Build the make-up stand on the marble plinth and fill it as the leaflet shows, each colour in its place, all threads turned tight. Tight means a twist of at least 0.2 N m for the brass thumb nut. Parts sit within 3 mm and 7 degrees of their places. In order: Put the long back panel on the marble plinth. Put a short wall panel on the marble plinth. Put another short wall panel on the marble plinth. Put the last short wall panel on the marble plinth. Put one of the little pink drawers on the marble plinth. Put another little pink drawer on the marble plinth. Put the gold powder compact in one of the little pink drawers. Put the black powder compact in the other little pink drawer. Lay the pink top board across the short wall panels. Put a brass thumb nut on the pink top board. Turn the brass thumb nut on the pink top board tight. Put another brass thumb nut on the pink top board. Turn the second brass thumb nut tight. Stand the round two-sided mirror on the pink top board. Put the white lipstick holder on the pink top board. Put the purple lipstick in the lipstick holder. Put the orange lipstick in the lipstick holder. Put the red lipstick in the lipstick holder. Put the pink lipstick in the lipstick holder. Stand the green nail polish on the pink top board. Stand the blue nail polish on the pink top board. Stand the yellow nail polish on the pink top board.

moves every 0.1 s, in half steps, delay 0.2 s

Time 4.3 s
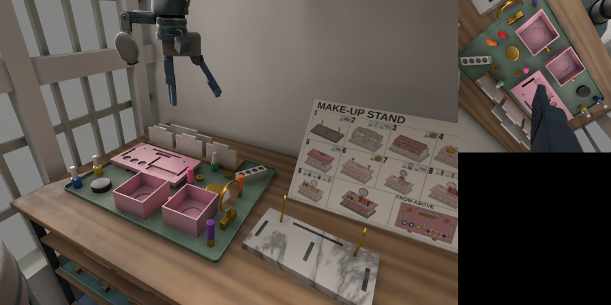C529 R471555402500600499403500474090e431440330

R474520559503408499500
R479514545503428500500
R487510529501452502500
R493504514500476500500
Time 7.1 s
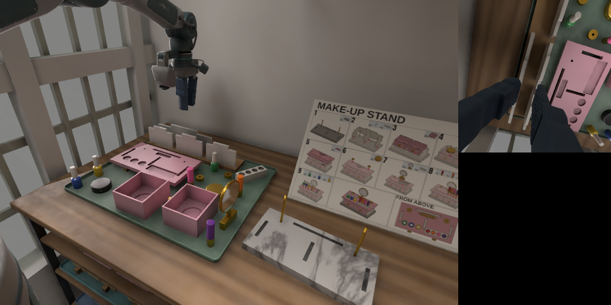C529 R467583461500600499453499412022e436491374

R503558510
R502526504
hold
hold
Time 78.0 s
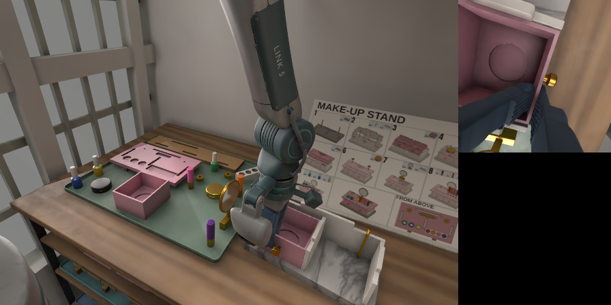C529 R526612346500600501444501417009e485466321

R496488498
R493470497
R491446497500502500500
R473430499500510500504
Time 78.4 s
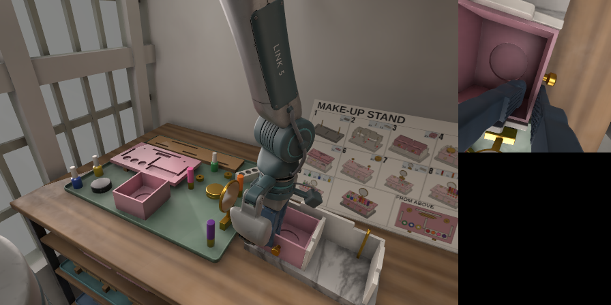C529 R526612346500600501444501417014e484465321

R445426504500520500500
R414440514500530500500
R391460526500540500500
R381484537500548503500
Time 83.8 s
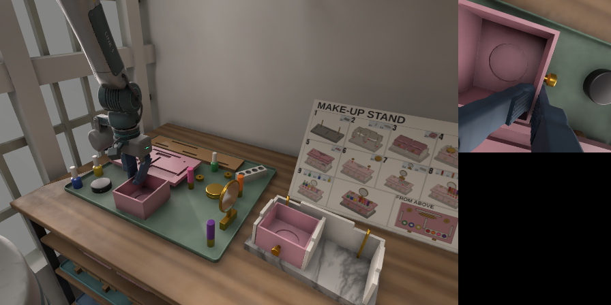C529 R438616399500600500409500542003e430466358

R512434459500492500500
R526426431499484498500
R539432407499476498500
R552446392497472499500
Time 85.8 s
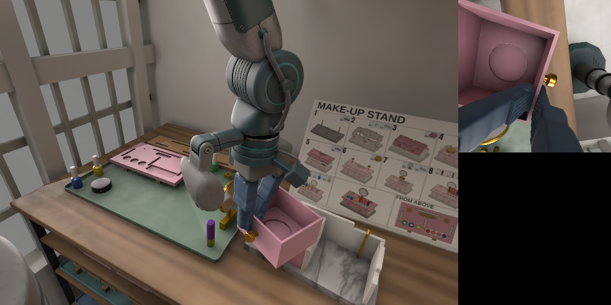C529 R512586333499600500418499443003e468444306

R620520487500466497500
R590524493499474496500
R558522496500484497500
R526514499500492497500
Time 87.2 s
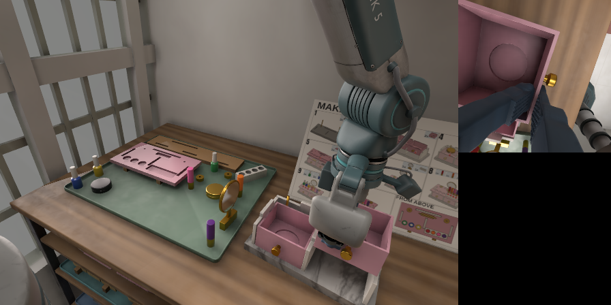C529 R550591329499600500444500417003e487459305

R498502501
R497508502
R497516502502502499500
R498524501
R500534500
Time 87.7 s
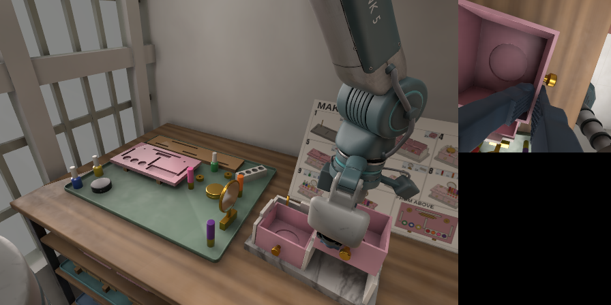C529 R550592329499600500444500417003e487460305

R498542501
R497552499
R500556500
R500556500
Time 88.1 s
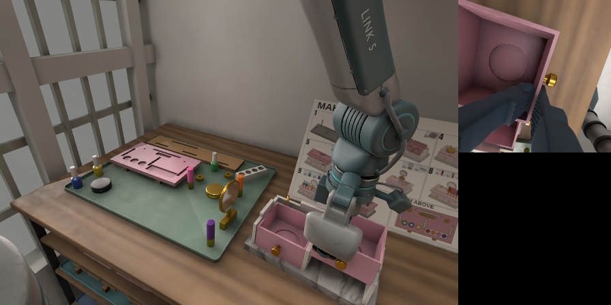C529 R550599329499600500444500417003e490464306

R499550503
R498534501
R499520503
R500508500
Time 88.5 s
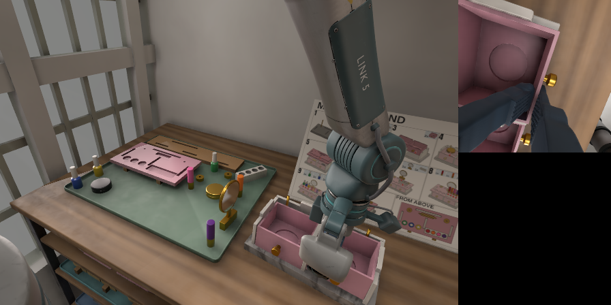C529 R550611330499600500444500417003e495471308

hold
hold
hold
R497502499500500500510
R497502499500500500508
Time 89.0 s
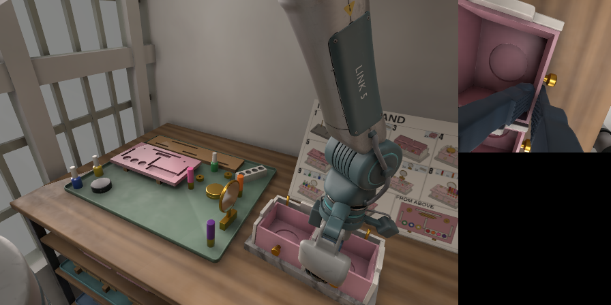C529 R550612330500600500444500417003e496472309

hold
hold
R497498499
R497490499
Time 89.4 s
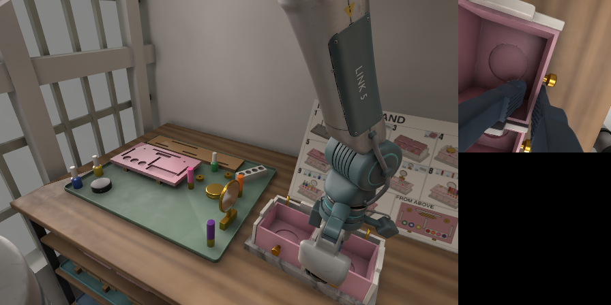C529 R550613330499600500444500417014e496473309

R496478498
R495454496
R493430500500500500540
R486406515500498500540
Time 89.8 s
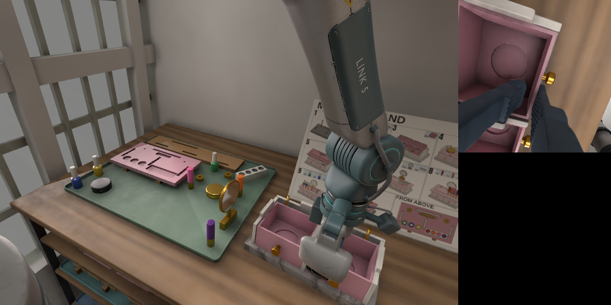C529 R550610330500600500444500417014e495471309

R474402532498498501540
R456418561498498501540
R441442585497496502531
R430470604
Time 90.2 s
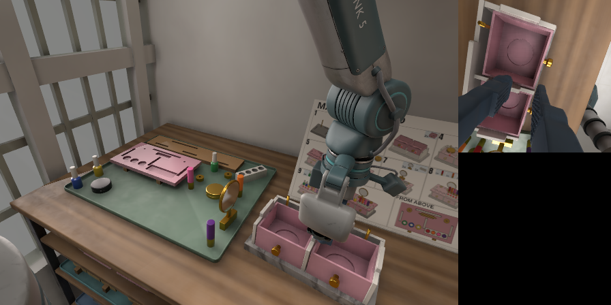C529 R547591334500600500444500417046e487460307

R424486611498494504500
R422498612498494504500
R421502611497494502500
R417510609497496502500
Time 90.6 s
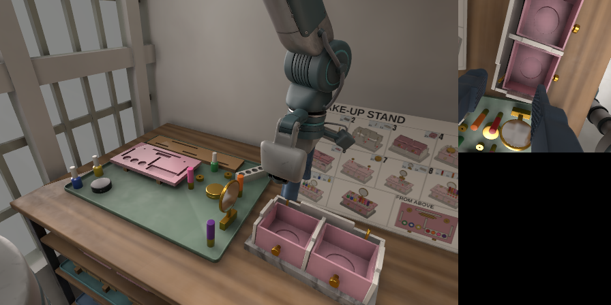C529 R533585355498600498447497415064e477456317

R413516608498496504500
R409526598498494504500
R406536589
R404556575499496503500
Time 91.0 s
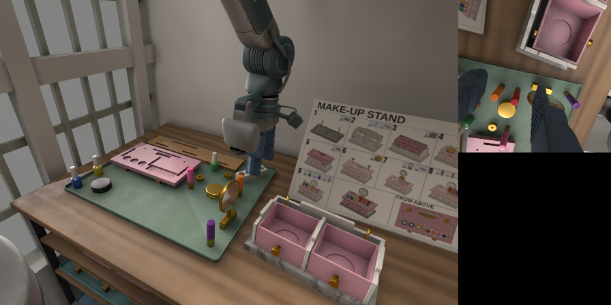C529 R517587377497600494450494414064e470458330

R409572559499496503500
R424592537499496503500
R443600521
R468586508501498502500
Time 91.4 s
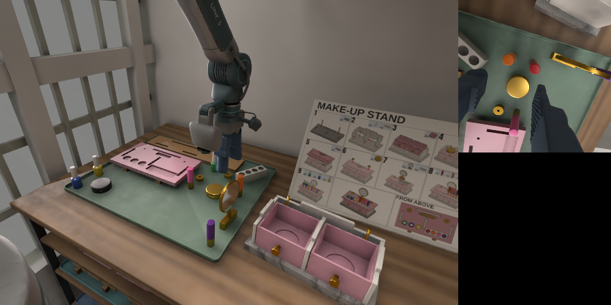C529 R501597391497600492452491413064e463464342

R483560502
R495530498
hold
hold
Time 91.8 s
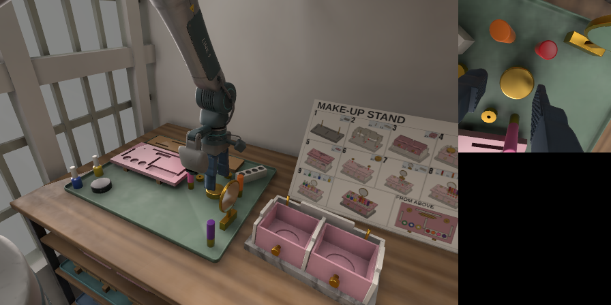C529 R492614394496600492454491412064e463474350

R499500498
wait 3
R501502497
hold
hold
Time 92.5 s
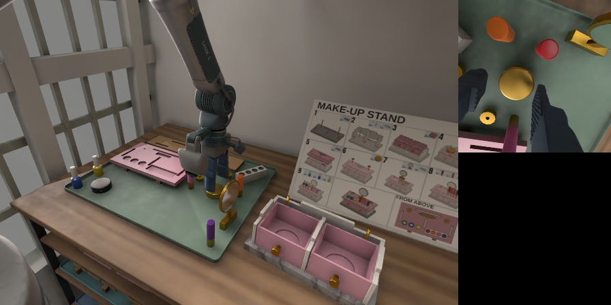C529 R492615394496600492454491412064e463474351

hold
R497504499
R496510497
R496520497
R499526498
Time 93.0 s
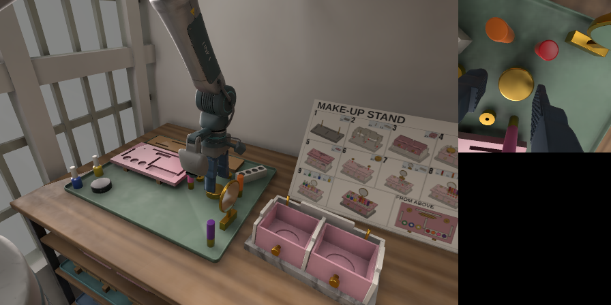C529 R493615393496600492454491412064e464475351

R500524500
R500518500
hold
hold
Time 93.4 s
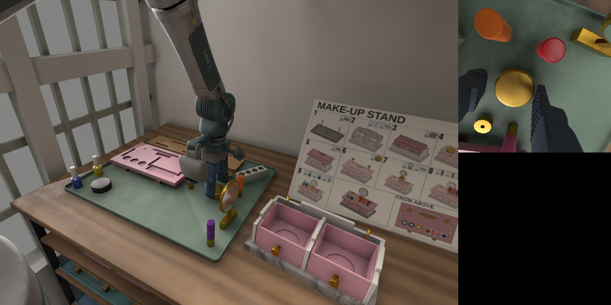C529 R492620393495600492454491412064e464478352

hold
R499500498500500500460
R499502498500500500460
R500502500500500500460
R500502500500500500460
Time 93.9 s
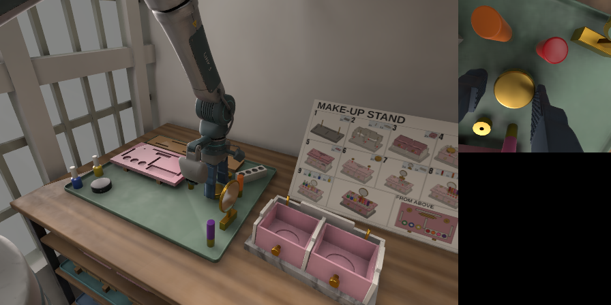C529 R492620393496600492454491412064e465478353

R499500498500500500490
R499500498500500500490
R499500498500500500490
hold
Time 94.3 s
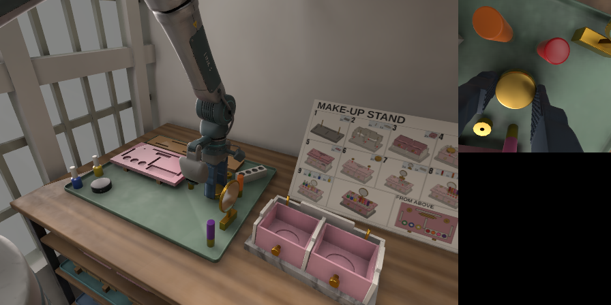C529 R493620394495600492454491412051e465479353

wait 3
R499490498
R499474498
R502444495500502500500
R509418491500506500500
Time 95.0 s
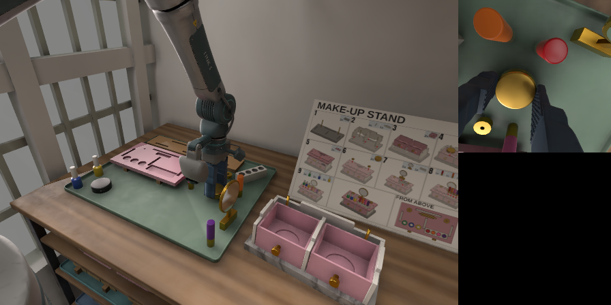C529 R493619393495600492454490412051e465478352

R525396483500516500500
R543392470498528501500
R568406458498542501500
R589428446500554500500
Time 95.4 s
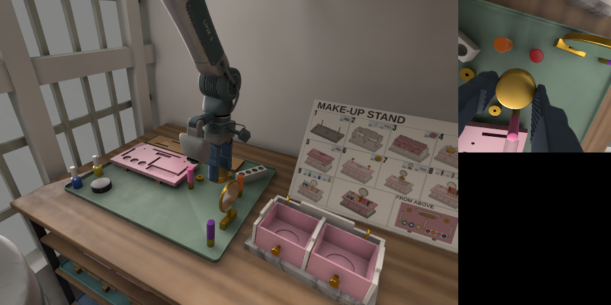C529 R496602391495600492447491415051e462468346

R602456436500562500500
R603478423500566500500
R595498410500566500500
R583512401498562499500
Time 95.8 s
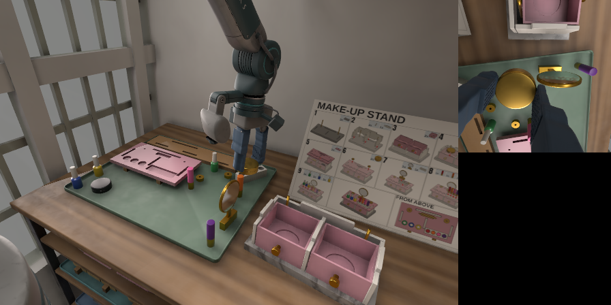C529 R514588380492600495419490442051e468460334

R562530396498554499500
R543542403498544499500
R523544425500528498500
R510536455500516498500
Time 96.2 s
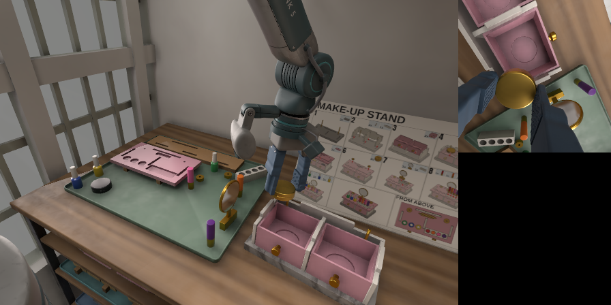C529 R529592360490599498403490480051e478461324

R501520480
hold
hold
hold
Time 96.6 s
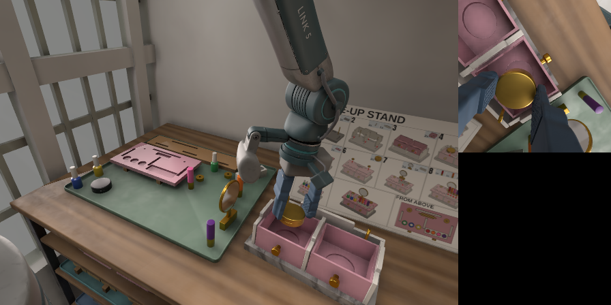C529 R532598352490600500401490490051e483463319

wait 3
R498500500
hold
hold
R498506500
R498514500
R498528500
R498542500500500498500
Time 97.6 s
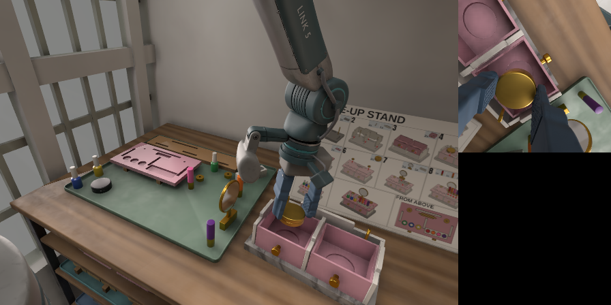C529 R532598352491600499401491490051e483463319

R500554500
R498558498
R498554498
R498544498
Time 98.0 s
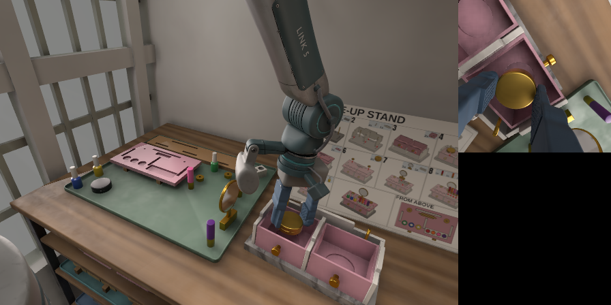C529 R532605352491600499401491490051e486468321

R498528500
R498514500
R498504500
hold
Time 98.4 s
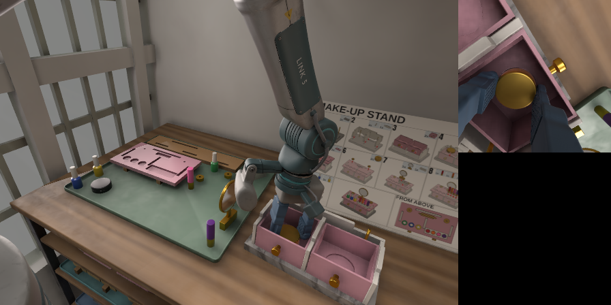C529 R532615352491600499401491490051e490473323

hold
R498502498500500500510
R498502500500500500508
hold
R498502500
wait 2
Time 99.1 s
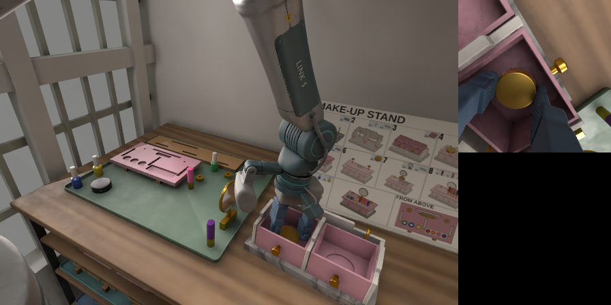C529 R532615352491600499401491490051e490474324

hold
hold
R498496498
R496486498
R496468500
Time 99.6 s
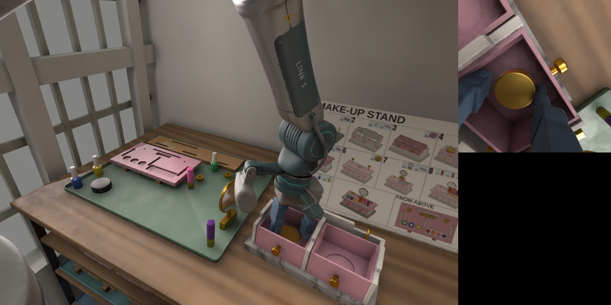C529 R532615352491600499401491490059e490474324

R494444499
R486424498500500500505
R472412497
R444418498
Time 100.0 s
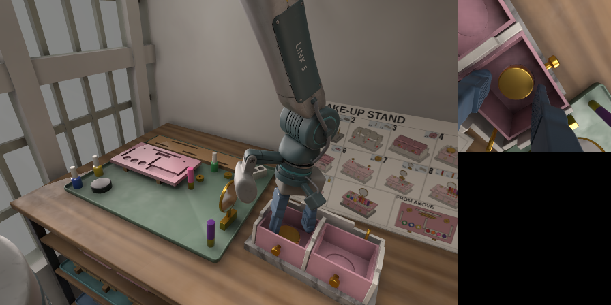C529 R531607352491600499401491490059e487470322

R412434498
R383456501500498500500
R367474506
R360490511500498502500
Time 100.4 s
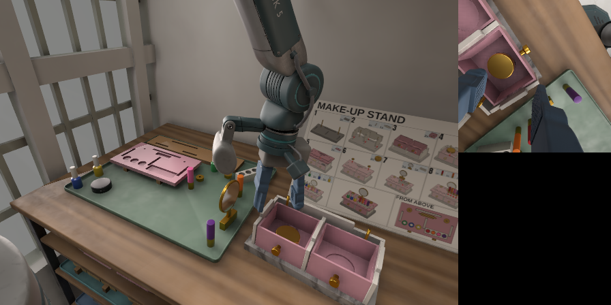C529 R519592352492600500401492490064e476455318

R359500516
R360506522500498502500
R360510527500496502500
R361514533
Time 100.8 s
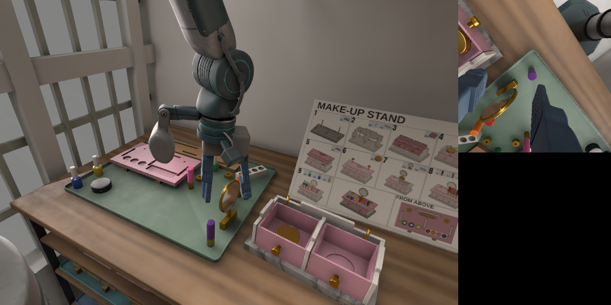C529 R491589355492600499401492489064e461446319

R364518539
R367520544500498502500
R368522550
R371524557501498504500
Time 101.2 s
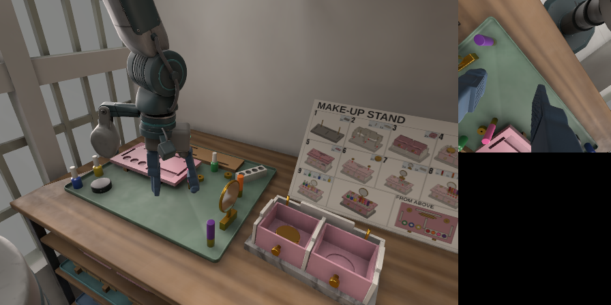C529 R464592362493600498401492487064e447443325

R374526562501498504500
R379528567
R382530573502498502500
R387534578502498502500
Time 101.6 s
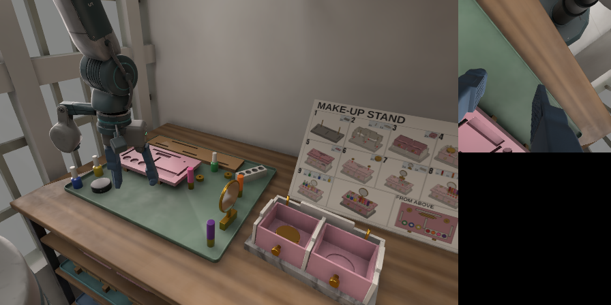C529 R438596374492600498401492485064e434445335

R390538582502496502500
R399546583
R412556578
R434558564
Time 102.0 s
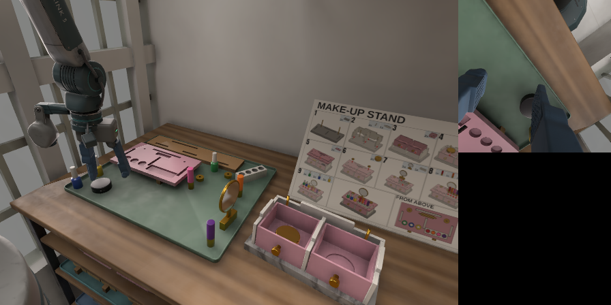C529 R419602387493600497402492484064e420453347

R458550543
R478534522
R492518509
hold
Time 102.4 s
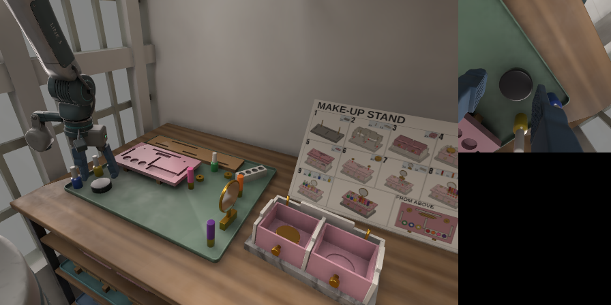C529 R404613401492600497402492483064e412464357

hold
hold
hold
hold
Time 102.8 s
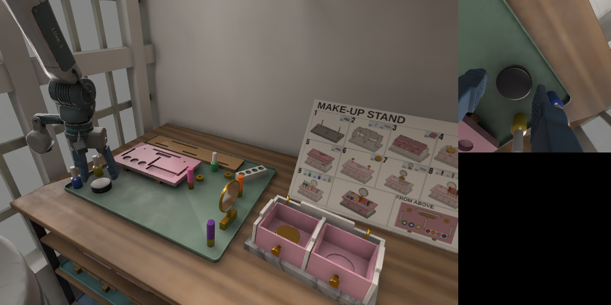C529 R404615401492600498402491483064e411466359

hold
R502502498
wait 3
R501504496
R501510496
R502520498500500502500
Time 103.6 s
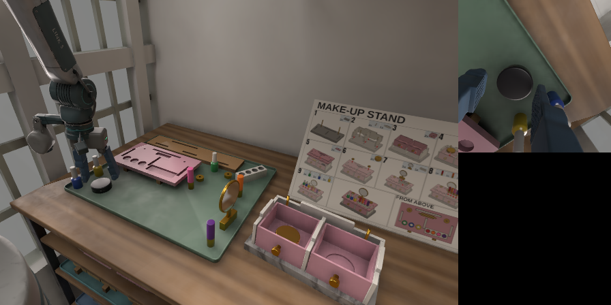C529 R404615401492600498402491483064e411466359

R502526498
R504524499
R502516498
R502508498
